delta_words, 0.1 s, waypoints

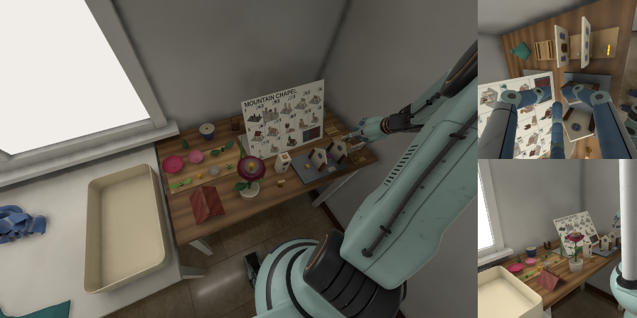R 502 591 511, -10 86 50, -25 47 -85, 21, tips 0 -20 145, 15 9 144, -16 9 144. Base. Camera 763, 0 84 54, 100 0 0

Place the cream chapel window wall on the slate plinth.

R right 16 up 3 away 20 tipaway 2 cw 4 tipright 5 close 10t500507497i491495495m509495495 B499500500
